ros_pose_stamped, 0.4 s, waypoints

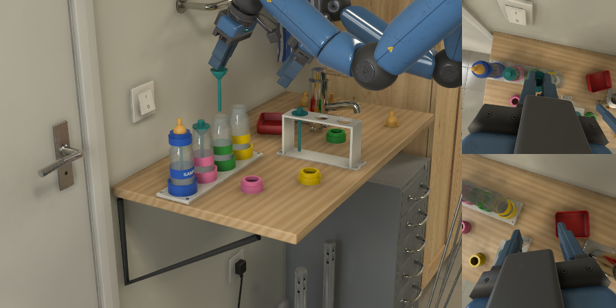R 544 -250 175, 57 10 -82, 18 -98 0, 65. L 665 -37 271, 47 -17 -87, -34 -94 0, 15. Base. Camera 260 1647 731, 20 -91 -37, -98 -21 -2
right_pose: {position: {x: 0.5443, y: -0.2502, z: 0.1753}, orientation: {x: -0.949, y: -0.087, z: -0.301, w: 0.027}}
right_gripper: {position: 0.0654}
left_pose: {position: {x: 0.6646, y: -0.0371, z: 0.2707}, orientation: {x: 0.952, y: -0.166, z: 0.254, w: 0.045}}
left_gripper: {position: 0.0151}
base: {forward: 0.0000, left: 0.0000, turn_left: 0.000}

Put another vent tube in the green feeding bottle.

right_pose: {position: {x: 0.5446, y: -0.2501, z: 0.1752}, orientation: {x: -0.949, y: -0.087, z: -0.301, w: 0.027}}
left_pose: {position: {x: 0.6649, y: -0.0380, z: 0.2100}, orientation: {x: 0.952, y: -0.166, z: 0.254, w: 0.045}}
left_gripper: {position: 0.0132}
